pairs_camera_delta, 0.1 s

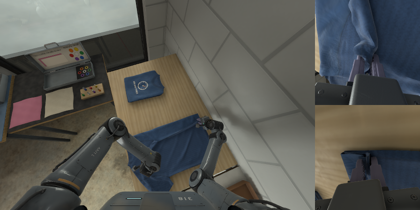R 354 134 916, -15 -2 99, 32 95 7, 16. L -89 357 825, -14 -3 99, 32 95 7, 16. Base. Head 0 69. Camera 925, 0 -36 -93

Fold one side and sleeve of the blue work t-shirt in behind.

R: position x=+0 y=+0 z=+0 rotation rx=+0.1 ry=+0.0 rz=+0.0 | L: position x=+1 y=+0 z=+0 rotation rx=+0.1 ry=-0.1 rz=+0.0 | base forward=+0 left=+0 turn_left=+0.0
